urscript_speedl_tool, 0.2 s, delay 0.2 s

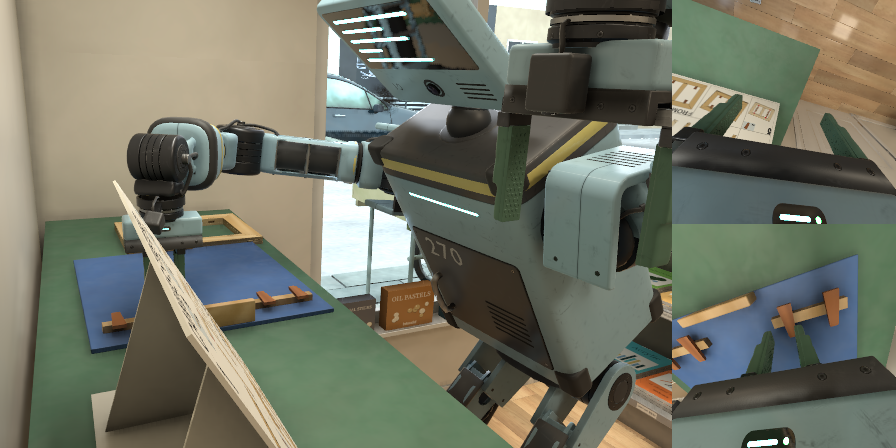R -253 333 823, 0 100 0, -92 0 -39, 30. L 170 95 386, 0 100 0, 49 0 -87, 110. Base. Camera 388, 1 25 97, 100 -4 0

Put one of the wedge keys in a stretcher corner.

speedl(in_tool([0.026, 0.007, 0.003, 0.01, 0.02, -0.05]), a=5) # right
rq_move(186) # right
speedl(in_tool([0.000, 0.000, 0.000, 0.00, 0.00, 0.00]), a=5) # left
rq_move(0) # left
set_base([0.000, 0.000, 0.00])
